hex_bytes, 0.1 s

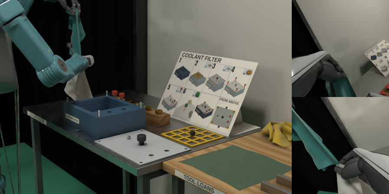R -323 312 1958, -59 23 77, 79 -1 61, 0, tips 23 49 121, 21 60 126, 5 44 120. L -328 82 1956, 51 85 -12, -81 42 -41, 0, tips 9 -47 122, 19 -35 118, 4 -58 129. Base. Camera 511, 0 24 97, 100 0 0

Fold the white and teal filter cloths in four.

7FF7F57C5800800800FFF80080080080080080080080080078C8137B37DD8517EDFFF800800800800800800800800800800800800
